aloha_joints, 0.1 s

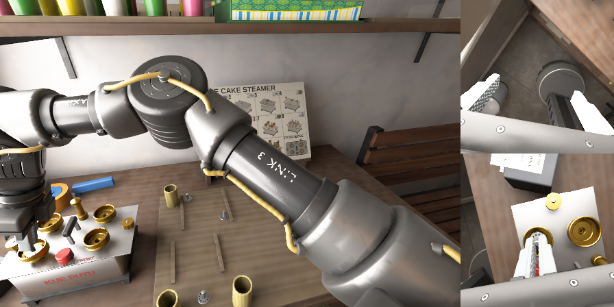R joints 113 -12 -108 63 -60 27 -76, 581 132 163, 11 29 -95, 94 -35 0, 7. L joints -9 135 30 126 -72 44 155, 361 396 281, 0 0 -100, 10 -99 0, 110. Torso joints 603. Base. Head -34 32. Camera 124 -50 542, 70 -48 -53, -56 -83 0
[-0.156, 2.349, 0.523, 2.195, -1.252, 0.763, 2.703, 1.00, 1.974, -0.213, -1.880, 1.100, -1.048, 0.472, -1.318, 0.06, 0.603, 0.000, 0.000, 0.000, -0.600, 0.553]

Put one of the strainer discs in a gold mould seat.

[-0.157, 2.349, 0.523, 2.194, -1.251, 0.763, 2.703, 1.00, 1.964, -0.209, -1.881, 1.110, -1.043, 0.459, -1.315, 0.00, 0.603, 0.000, 0.000, 0.000, -0.600, 0.553]
